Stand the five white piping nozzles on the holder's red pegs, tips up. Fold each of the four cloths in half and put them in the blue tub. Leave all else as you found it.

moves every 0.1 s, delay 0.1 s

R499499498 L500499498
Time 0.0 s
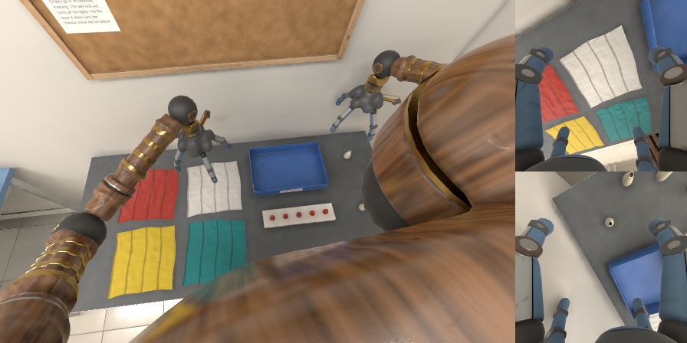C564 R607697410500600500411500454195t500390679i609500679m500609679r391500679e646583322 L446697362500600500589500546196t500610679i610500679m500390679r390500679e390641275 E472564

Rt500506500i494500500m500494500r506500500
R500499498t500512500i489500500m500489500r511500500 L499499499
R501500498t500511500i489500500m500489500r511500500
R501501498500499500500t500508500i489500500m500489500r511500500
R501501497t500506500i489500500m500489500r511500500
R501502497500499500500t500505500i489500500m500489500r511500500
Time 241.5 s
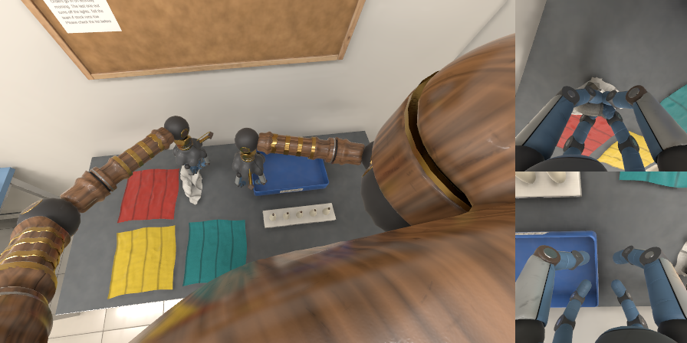C564 R492724354500600500423500564061t500460678i540500679m500540679r460500679e594644331 L432727368500600498600500492005t500512675i511503675m499488676r490500674e380629281 E472564

L497524525e525500520
L497522524e526500519
L496519523e525498519
L496516520e525498518
L496513517e523497516
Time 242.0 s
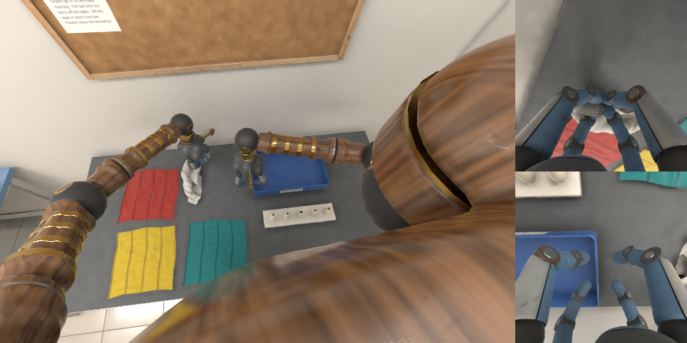C564 R492724354500600500423500564061t500460678i540500679m500540679r460500679e594644331 L430740382500600499600500492005t500512675i511503675m499488676r490500674e394629291 E472564

L497510513e521497513
L498507510e519498510
L499505507e516498508
L499504504e512497507
hold
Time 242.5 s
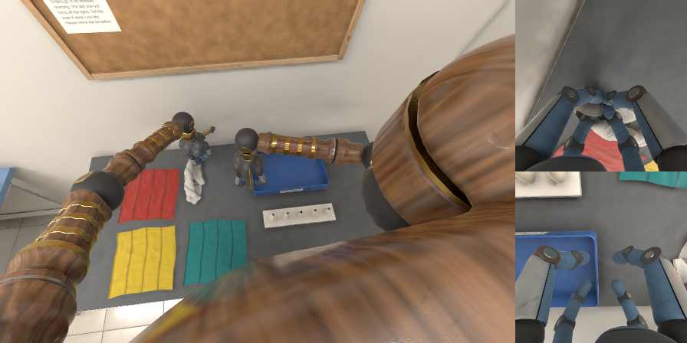C564 R492724354500600500423500564061t500460678i540500679m500540679r460500679e594644331 L429745388500600499600500492005t500512675i511503675m499488676r490500674e403628298 E472564

hold
hold
R497500498501499500500t500502500i497500500m500497500r502500500
R495500498t500504500i495500500m500495500r505500500
R492501498502498501500
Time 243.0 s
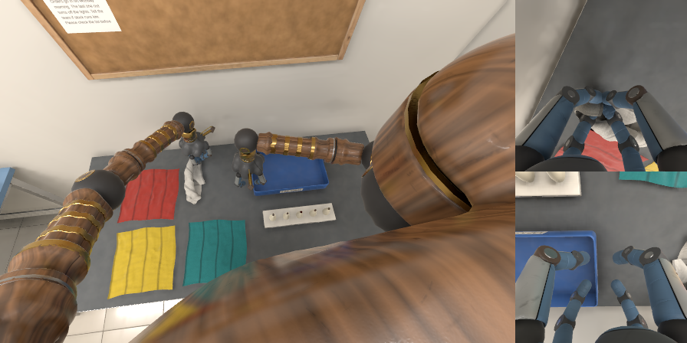C564 R492724354500600501423500563058t500461678i539500679m500539679r461500679e593644331 L429745389500600500600500492005t500512675i511503675m499488676r490500674e404628298 E472564

R489501498503497501500t500504500i495500500m500495500r505500500
R486502498504496502500t500504500i495500500m500495500r505500500
R483503498505495502500t500504500i495500500m500495500r505500500
R479503497506494502500t500504500i495500500m500495500r505500500
R476504497506493502500t500504500i495500500m500495500r505500500
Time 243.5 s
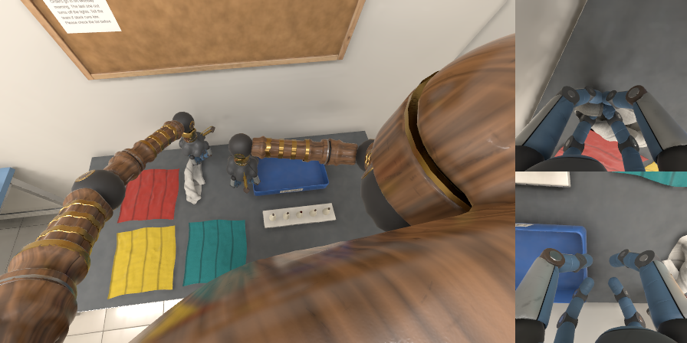C564 R484726354497600507418494557044t500467678i532500679m500531679r469500679e590645333 L429745389500600500600500492005t500512675i511503675m499488676r490500674e404628298 E472564

R473505497507492503500t500504501i495500500m500495500r505500500
R471505497508491504500t500504501i495500500m500495500r505500500
R470505496509491504500t500505500i494500500m500495500r505500500
R469505496509491503500t500506500i494500500m500495500r505500500
R469506496508491503500t500506500i494500500m500494500r505500500
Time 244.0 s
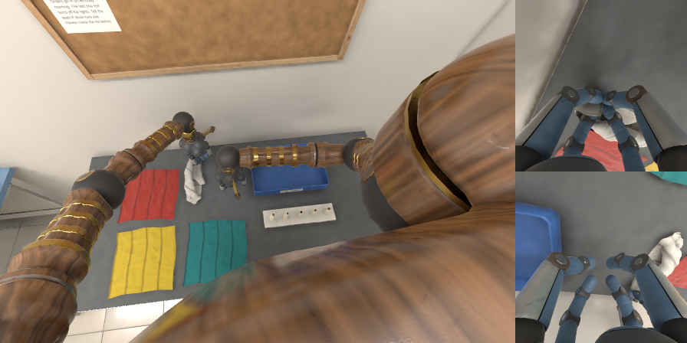C564 R469729353490597520411482542030t500474679i524500679m500524679r476500679e581647335 L429745389500600500600500492005t500512675i511503675m499488676r490500674e404628298 E472564

R470507498508491504500t500505500i494500500m500494500r505500500
R470508500509491504500t500506500i494500500m500494500r506500500
R471509501509491504500t500506500i494500500m500494500r506500500
R472510502509491504500t500506499i494500499m500494499r506500499
R473511503508491503500t500506499m500495499r506500499e481500505
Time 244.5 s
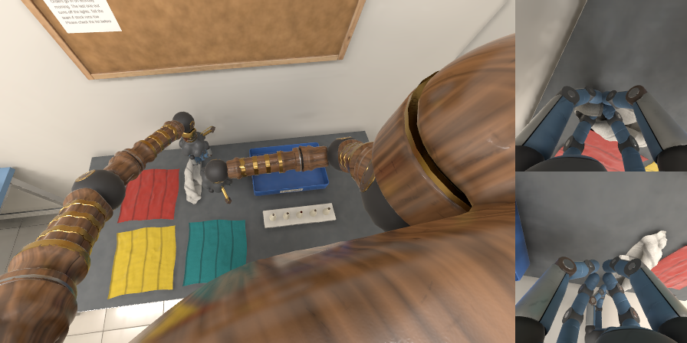C564 R452733354480593532407472523013t500483679i516500680m500516680r483500679e570649337 L429745389500600500600500492005t500512675i511503675m499488676r490500674e405628298 E472564

R474513505507492503500t500505498i492500496m500492496r508500496
R476514506506494503500t500501500i498500500m500498500r502500500
R480514506t500504498i493500497m500493497r506500497
R484515505501499501500t500502499i496500498m500496498r503500498
R487515504t500501500i498500499m500498499r501500499
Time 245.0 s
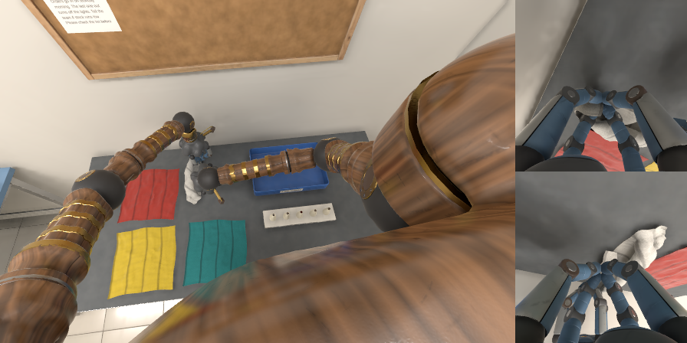C564 R439741358473589538406467510004t500488678i512500679m500512679r488500678e559651337 L429745389500600500600500492005t500512675i511503675m499488676r490500674e405628298 E472564

R490515503t500502499i496500498m500496498r504500498
R493514503
R495512501
R496510500
R498508500t500501500i498500499m500498499r501500500
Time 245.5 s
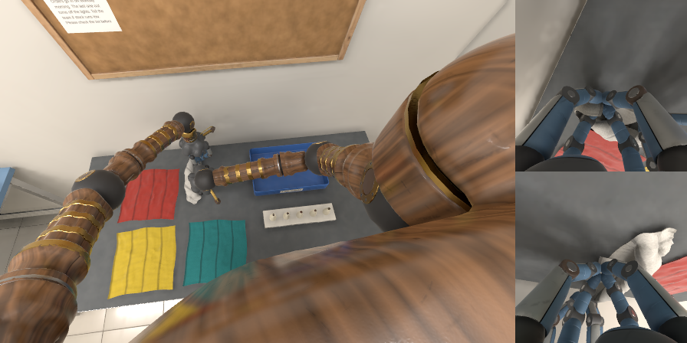C564 R435749360473588538406467510004t500488678i512500679m500512679r488500678e553653335 L429745389500600500600500492005t500512675i511503675m499488676r490500674e405628298 E472564

R499505500t500502499i496500498m500496498r503500498
R499503500i495500498
Rt500501500i500501500m500500501r501500500
Ri500501500m500500501
R501500499i500500499
Ri499500500m500499499r501500500
